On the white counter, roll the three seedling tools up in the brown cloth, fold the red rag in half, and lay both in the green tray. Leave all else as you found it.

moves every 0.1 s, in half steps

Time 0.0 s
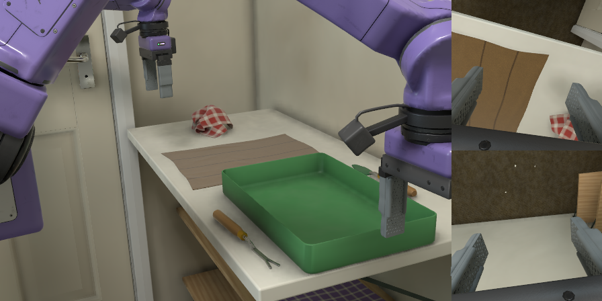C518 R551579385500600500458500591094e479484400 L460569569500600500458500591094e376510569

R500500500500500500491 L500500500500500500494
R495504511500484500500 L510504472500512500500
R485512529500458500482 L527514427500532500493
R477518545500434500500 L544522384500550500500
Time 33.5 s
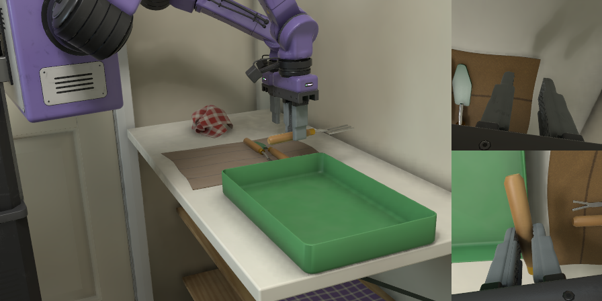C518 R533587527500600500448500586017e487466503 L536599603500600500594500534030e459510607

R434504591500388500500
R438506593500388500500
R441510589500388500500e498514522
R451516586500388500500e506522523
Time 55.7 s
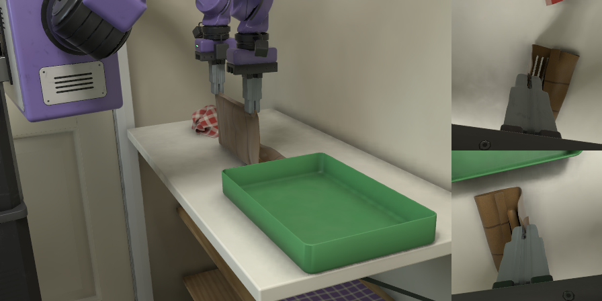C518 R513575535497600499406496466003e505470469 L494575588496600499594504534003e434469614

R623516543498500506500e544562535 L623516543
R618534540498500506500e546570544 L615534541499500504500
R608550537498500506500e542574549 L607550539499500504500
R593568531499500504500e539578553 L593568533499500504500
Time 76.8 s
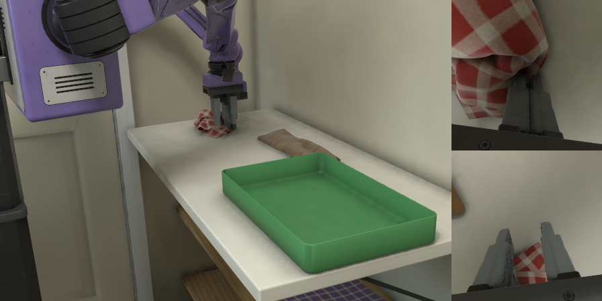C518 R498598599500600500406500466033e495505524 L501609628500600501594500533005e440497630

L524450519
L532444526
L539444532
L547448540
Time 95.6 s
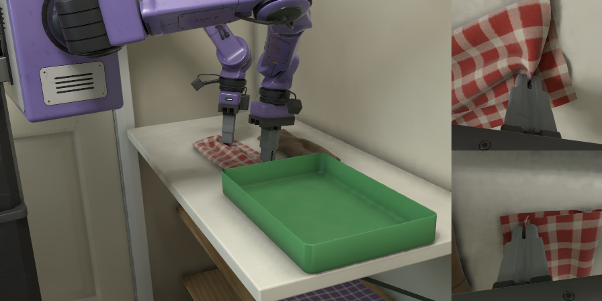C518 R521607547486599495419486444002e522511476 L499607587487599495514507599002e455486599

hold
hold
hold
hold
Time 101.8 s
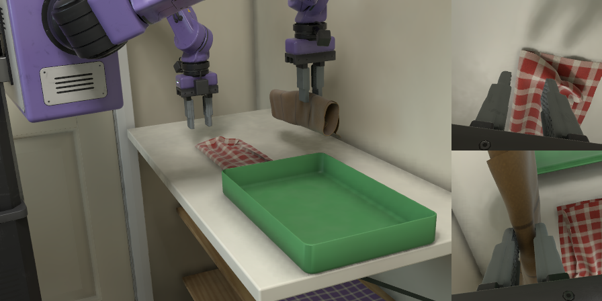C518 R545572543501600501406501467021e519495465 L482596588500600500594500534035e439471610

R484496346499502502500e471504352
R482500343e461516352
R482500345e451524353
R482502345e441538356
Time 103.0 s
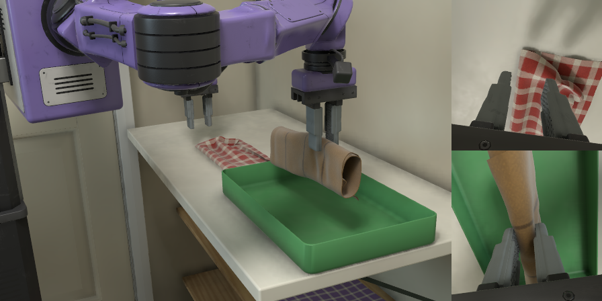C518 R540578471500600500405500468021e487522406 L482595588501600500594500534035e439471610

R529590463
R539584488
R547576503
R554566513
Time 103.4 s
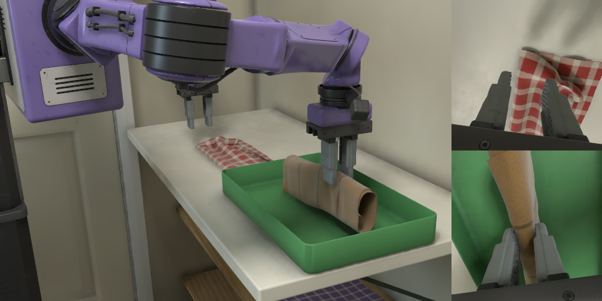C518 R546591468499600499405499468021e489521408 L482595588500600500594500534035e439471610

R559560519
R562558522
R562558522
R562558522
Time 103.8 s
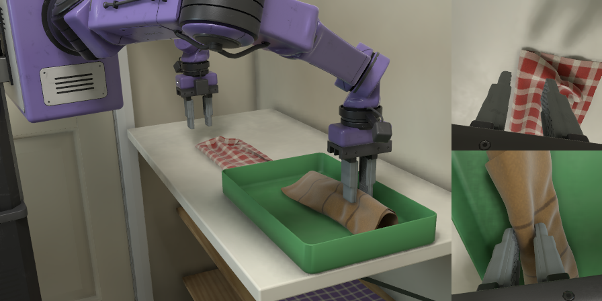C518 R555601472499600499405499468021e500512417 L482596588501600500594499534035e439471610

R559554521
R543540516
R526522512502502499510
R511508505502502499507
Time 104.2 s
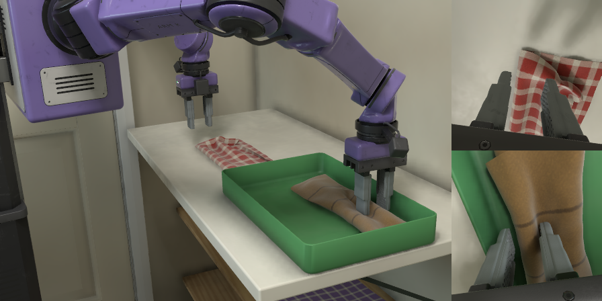C518 R561607474499600500405499469030e508510425 L482596588500600500594500534035e439471610

R501498502
R500478500501500498500
R496454499e480498476
R492424498500500500503
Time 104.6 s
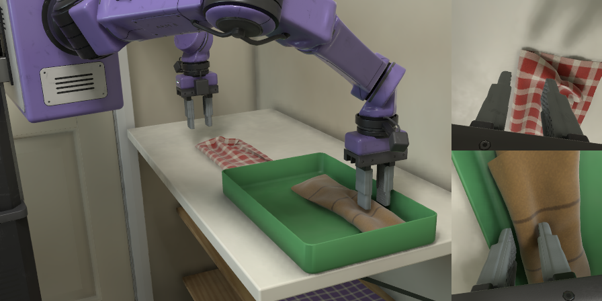C518 R561603474500600500405500469028e507510424 L482596588500600500594500534035e439471610

R480404498500500500505
R461402514 L498500499500502500500
R438416536
R415442563498498501500
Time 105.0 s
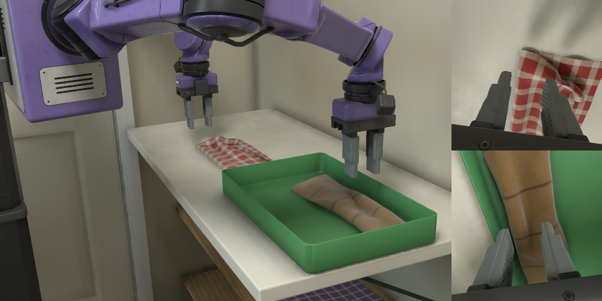C518 R556590476500600501405501469033e501509418 L482596588500600500594500534035e439472610

R403466585
R393482596e515482519
R392490602499498502503e523474529
R390494602
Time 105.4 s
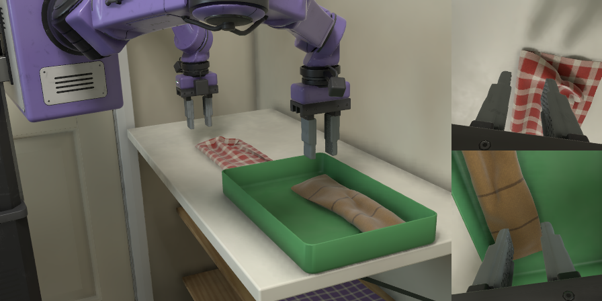C518 R541585490500600499405500468033e502506419 L482596588500600500594500533035e439471610

R389496604502496501500
R393500605 L500498500
R396508610e549450591
R405520614e555458612
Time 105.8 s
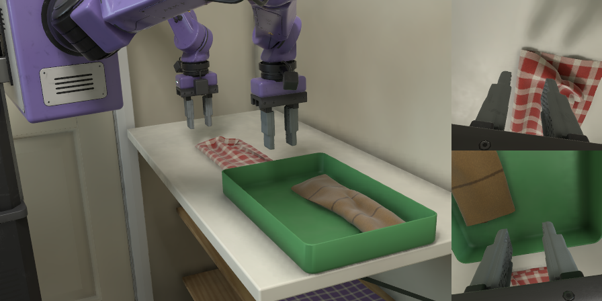C518 R522585508501600500406501467036e508499430 L482595588500600500594500533035e439472610

R412532618e556468630
R417540622e552480646
R421546623e544492652
R423548624e535504655
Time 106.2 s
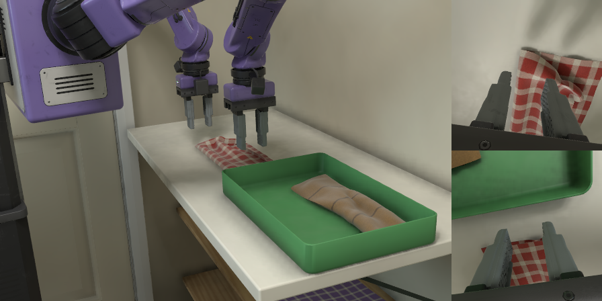C518 R510591527501600499406501467036e516494452 L482595588500600500594500533035e439472610

R427546618e524516648
R446534588e513514608
hold
hold
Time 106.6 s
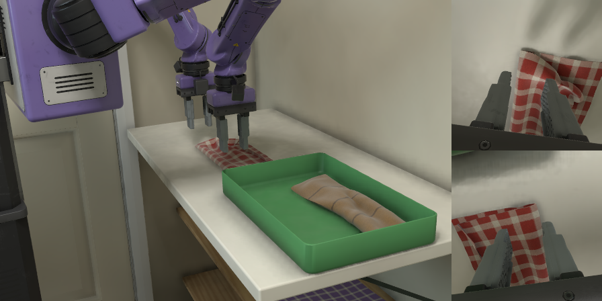C518 R502596540501600499406500467036e519496471 L482596588500600500594500533035e439471610

hold
hold
R498500501
R497512503 L501512498
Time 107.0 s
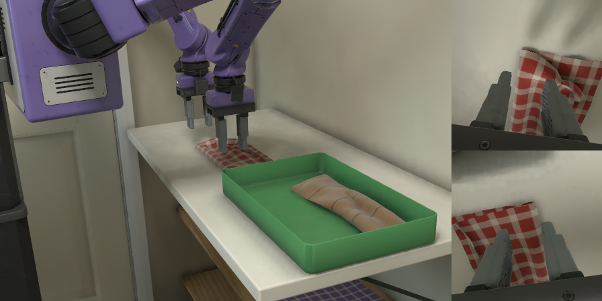C518 R502597540500600500406500467036e519496472 L482595588500600500594500533035e439471610

R493532504 L502534494
R490550505 L501556488
R490558505 L504568487
R492556506 L504566487
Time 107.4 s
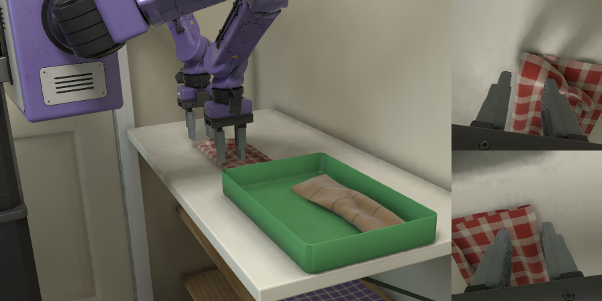C518 R500604541500600500406500467036e520499476 L482604587500600500594500533035e444475607

R492550506e506534523 L503556490
R493540504 L500540494e526528489
hold
R505512504 L508510502
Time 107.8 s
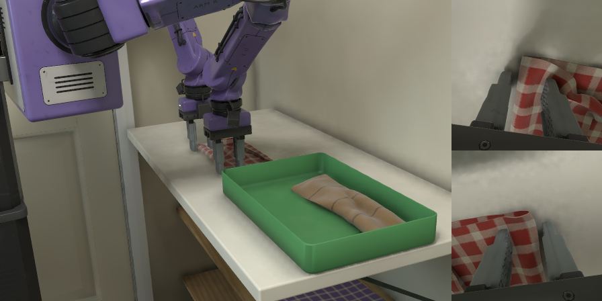C518 R499610542500600500406500467036e521503479 L482610586501600500594499533036e449480605

R523506509 L523508507
R530504511 L530506511
hold
L515506506
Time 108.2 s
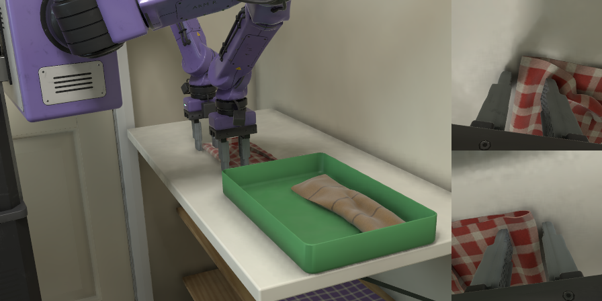C518 R503610543501600500406501466036e521504479 L486610587501600500594499533035e449482606

hold
R504504501499500502464 L502506501499500502465
hold
hold
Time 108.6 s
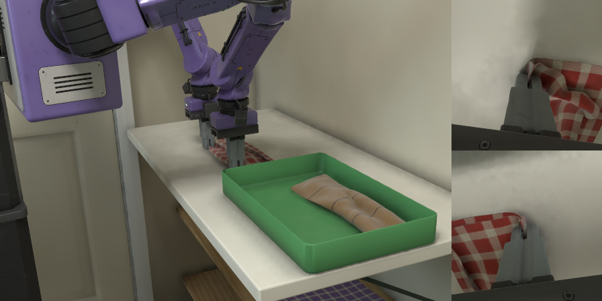C518 R503610543500600500406500466003e521504479 L486609587501600501594499533003e449482607

hold
hold
hold
R515474504 L515476506
R528442510e495474480 L528444510
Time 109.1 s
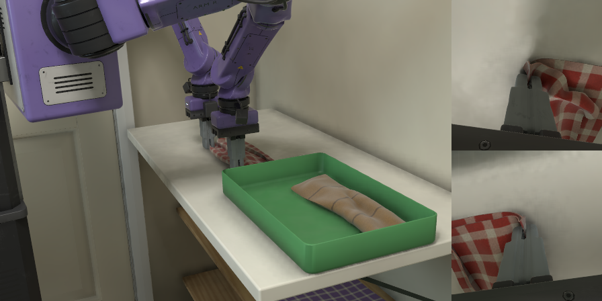C518 R504608543500600500406500466003e521504478 L487608587500600500594500533003e449482607

R539414515e493462473 L541414516
R541400516e490454468 L544398515
R540392513e488454476 L540392513
R538388513e487452473 L538388513
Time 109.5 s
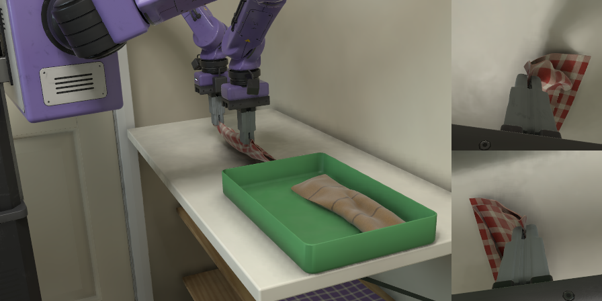C518 R511592546500600500406500467003e519497474 L494592590500600500594500533003e442477612

R536382512e484452475 L536384512
R532378511e482452476 L532378511
R528374510e479450479 L528374510
R524380509e478452483 L525378507
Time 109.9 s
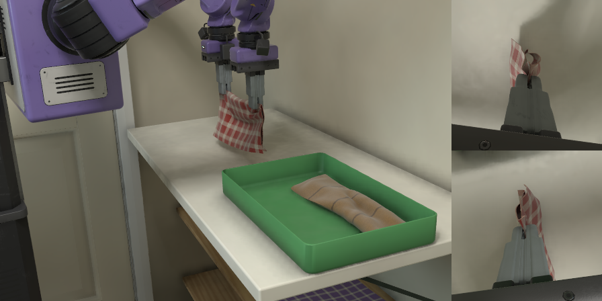C518 R516573548500600500406500466003e517489469 L499573592500600500594500534002e435470613

R515412506e484466489 L517412505
hold
R504482501
L502496501
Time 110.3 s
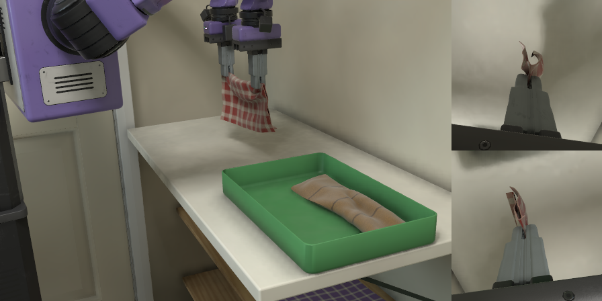C518 R517564548500600500406500467003e515485468 L501565592500600500594500534002e432467613

hold
hold
hold
hold
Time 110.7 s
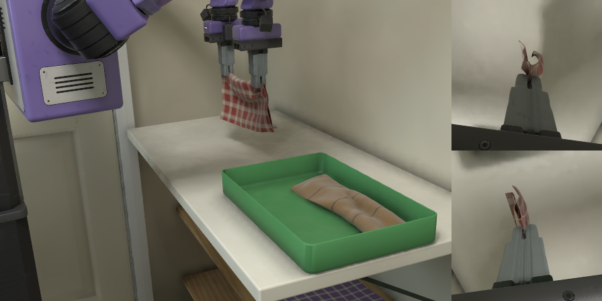C518 R517564548500600500406500466003e515485468 L501564592500600500594500533002e432467613

hold
hold
hold
hold
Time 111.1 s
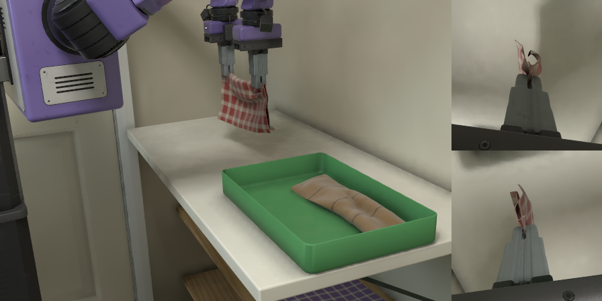C518 R517564548500600500406500466003e515485468 L501564592500600500594500533002e432467613

hold
hold
hold
hold
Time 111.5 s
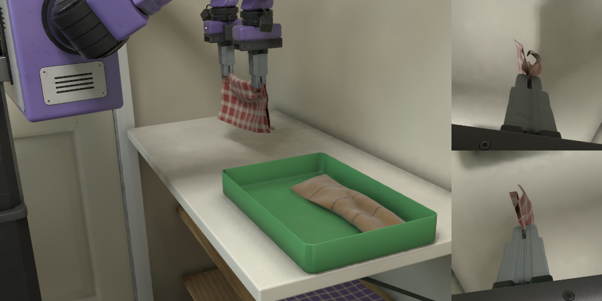C518 R517564548500600500406500466003e515485468 L501564592500600500594500533002e432467613

hold
hold
hold
hold
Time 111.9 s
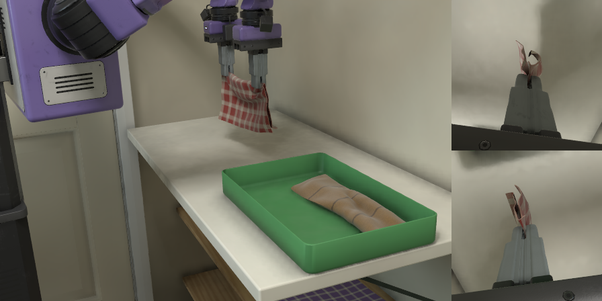C518 R517564548500600500406500466003e515485468 L501564592500600500594500533002e432467613

hold
hold
hold
Le499508510
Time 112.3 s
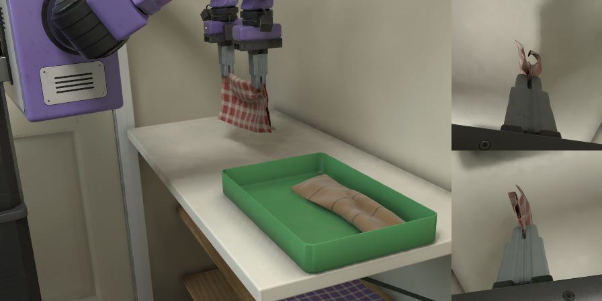C518 R517564548500600500406500466003e515485468 L501564592500600500594500533002e432467613

Le496526534
Le496546559
Le496562572
Le498572574
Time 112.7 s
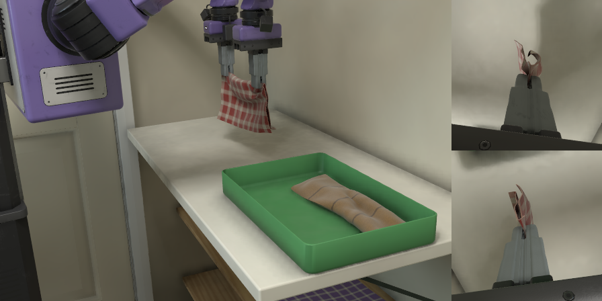C518 R517564548500600500406500467003e515485468 L501564592500600500594500533002e431473620

L500500500e499578570
R511500470 L510502472497498497500e513564543
R524502430501500498500 L526502430491498493500e531542507
R537504392501498496500 L538504395488500492500e549522474
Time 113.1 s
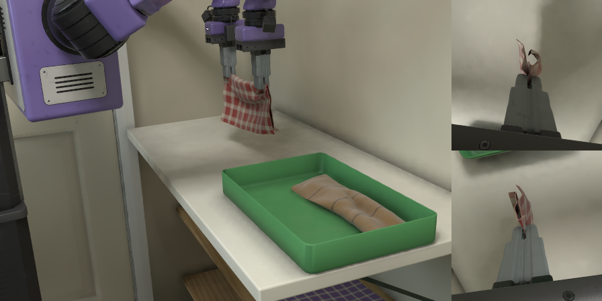C518 R520564543501600500406501466003e515485464 L503565587502600498594499534002e432483628

R543504371 L546502370486500490500e558512456
R545504363501498496500 L546502361486500490500e559508446
R543504365 L545504363484500489500e558510442
R542504366499500496500 L545504365482500489500e557514439
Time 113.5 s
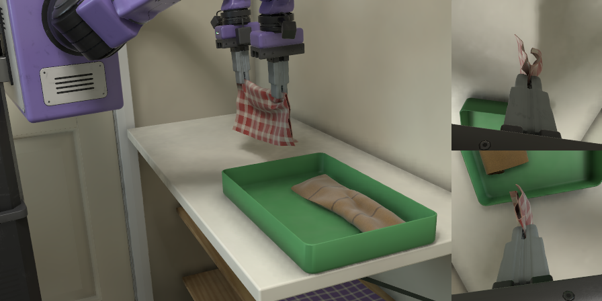C518 R527565522502600502406503466003e512490443 L511565565507599491594497534002e442485620

R542504366 L545504365482500489500e555516437
R545504365499500496500 L545504363482500489500e555518432
R545504365 L546504361482500489500e552520427
R545506365499498496500 L545504363482500489500e551524423
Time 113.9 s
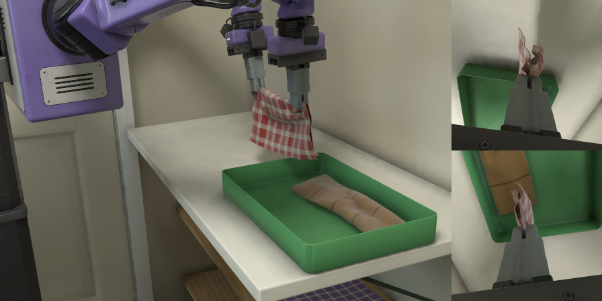C518 R534566501504600503406505466003e504500423 L518566544512598482594495534002e451488610

R545506365 L545502363482500489500e547528422
R545504365499498496500 L545502365482500489500e544530419
R545504365 L545504363482500489500e542542418
R545508365499500496500 L544508367484500489500e538546417
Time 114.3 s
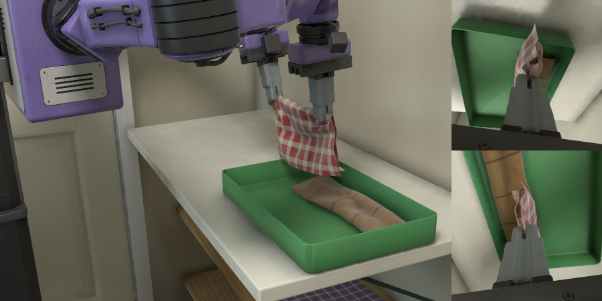C518 R541566482506600503407507465003e492515410 L524567525516595474594493535002e458492597

R544514367 L543512373484500489500
R536514396499500498500 L534512404488500490500
R521510435 L521508441491500493500
R508504471
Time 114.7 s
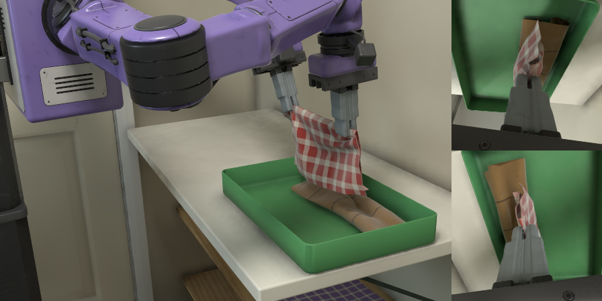C518 R547568464508600504407508465003e483526405 L531569508521592468593491535002e463499586

L502500494
hold
hold
R501500498
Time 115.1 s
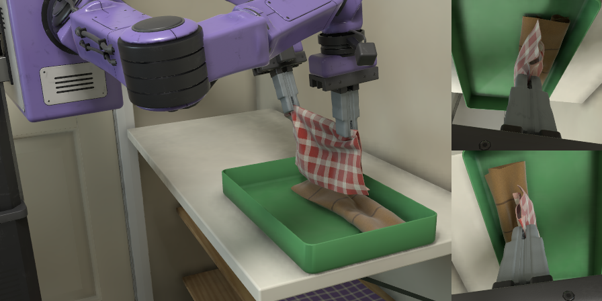C518 R547568464508600503407508465003e483527405 L531568508521592467593491535002e463499585

hold
hold
R502526494 L502526492
R504550487 L505550483498500499500
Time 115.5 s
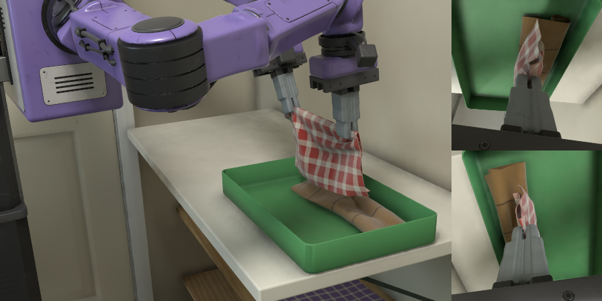C518 R547570463508600503407508465003e483527405 L531570507521592467593491535002e463499585

R504552487 L503550482
L504532487
R501512496501500498500
hold
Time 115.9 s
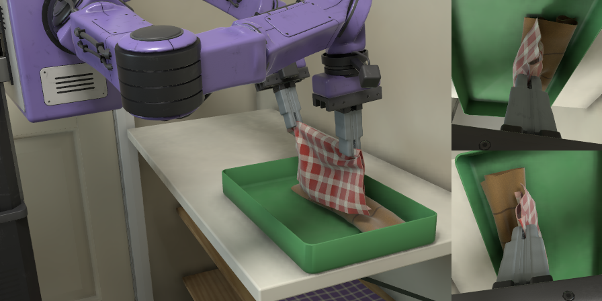C518 R548575461508600503407508465003e481529404 L531576505521592467593491535002e464503583

hold
hold
L500500500
R500500500
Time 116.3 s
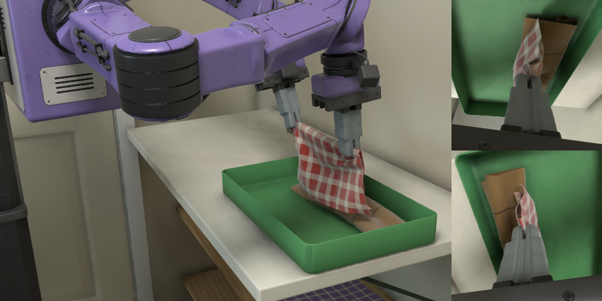C518 R548575461508600503407509465003e481529404 L531576505521592466593491535002e464503583

hold
hold
hold
hold
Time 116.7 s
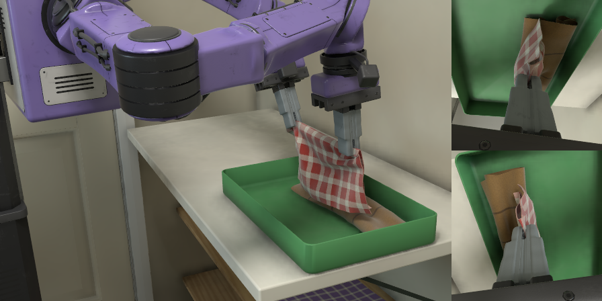C518 R548575462508600503407509465003e481529404 L531575505521592466593491535002e464503583

R494526498 L494526498
R485550496 L485550496
R472570490499500502500 L470572489e504526501
R459576484499500504500 L459576484499500502500e505526497
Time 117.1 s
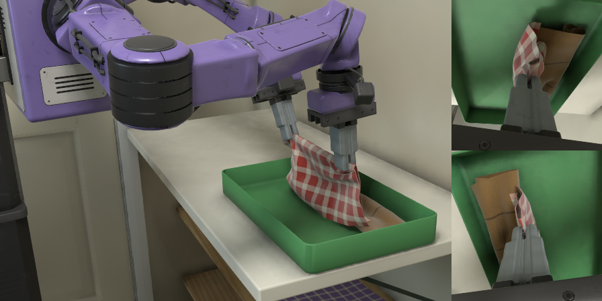C518 R545583461508600503407508465003e479532404 L529583504521592466593491535002e464505582

R447576481499500504500 L447576481499500504500
R440572479498500506500 L441570479498500506500
R439568480 L439566480e503518497
R443562480498500506500 L441562479496500505500e504528501
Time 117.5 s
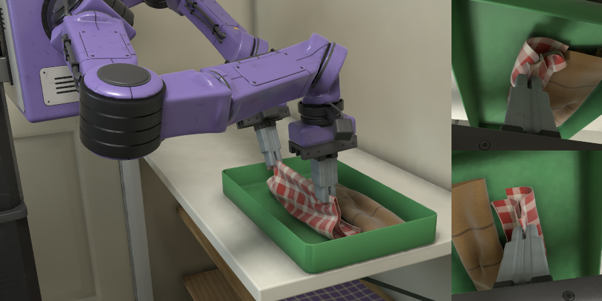C518 R536594457505600502407506465003e470539402 L520594501519592466593494536002e465508581

R445558480 L445558482e504538507
R447554481496500505500 L447556481496500505500e503546511
R449554483 L449554481e504552509
R451550484496500505500 L451550482498500506500e502546507
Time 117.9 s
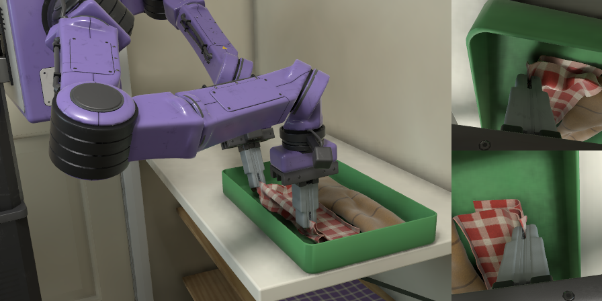C518 R528603454503600501406503465003e461544402 L512603498517592464593497536002e466514583

R464536488 L466536488e499534502
R479520492499500502512 L479520494499500502512e499518504
hold
hold
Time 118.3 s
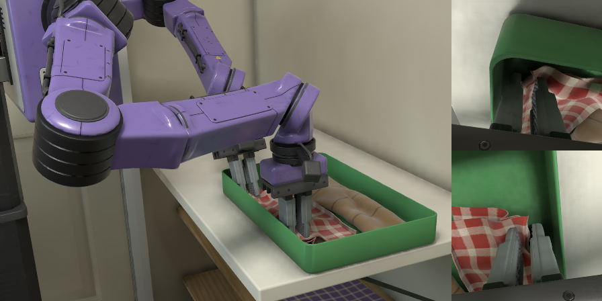C518 R524607453502600501406502465015e457546402 L508607496516592464593498536014e466519583

L500500500
hold
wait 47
R500470500 L500464500
R500438500e504486495 L500430500
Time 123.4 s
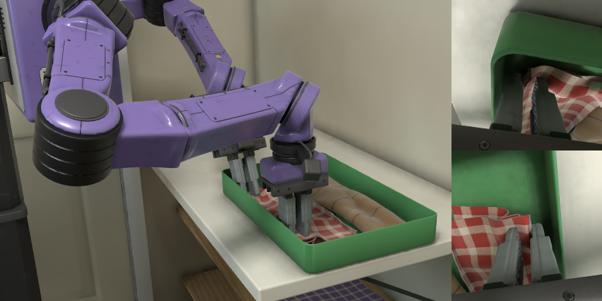C518 R525605453502600501406502465015e457546402 L508605496516592464593498536014e466518583

R499412502e506480493 L500398500
R498402501e509478492 L498388501
R498400499e510476493 L493386509502500501500
R498400493499500502520e512476493 L487390517504500501527
